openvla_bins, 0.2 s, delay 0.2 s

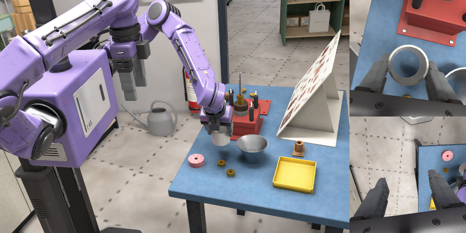R -93 -68 827, 11 86 49, 22 -51 83, 66. L 151 46 1143, 23 52 82, 95 7 -31, 59. Base. Camera 710, -11 -86 -50

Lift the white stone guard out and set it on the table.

128 128 128 128 128 128 178 129 133 131 128 128 128 132 128 128 128
